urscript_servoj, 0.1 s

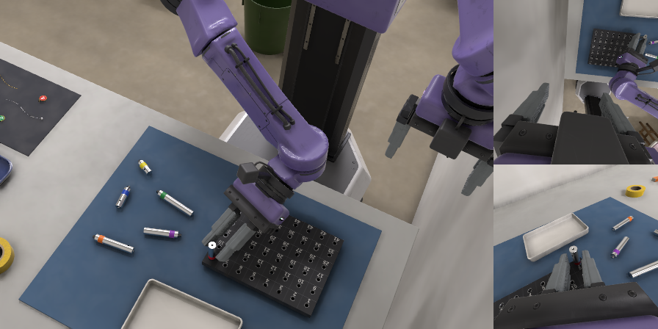R joints 85 -19 63 57 10 95 83, 617 107 49, 83 -25 -51, -29 -96 0, 25. L joints 160 -17 -30 95 52 -91 -4, 479 339 318, 0 0 -100, 0 -100 0, 94. Torso joints 710. Camera 954 305 912, -49 -23 -84, -51 86 6
servoj([1.4827, -0.3232, 1.0985, 0.9926, 0.1804, 1.6566, 1.4416]) # right
rq_move(188) # right
servoj([2.7981, -0.2906, -0.5251, 1.6558, 0.9000, -1.5949, -0.0706]) # left
rq_move(0) # left
set_torso([0.710])

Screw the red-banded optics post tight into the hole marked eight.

servoj([1.5244, -0.1012, 1.1652, 1.2620, 0.2081, 1.4114, 1.3851]) # right
servoj([2.7987, -0.2935, -0.5231, 1.6558, 0.9009, -1.5956, -0.0676]) # left
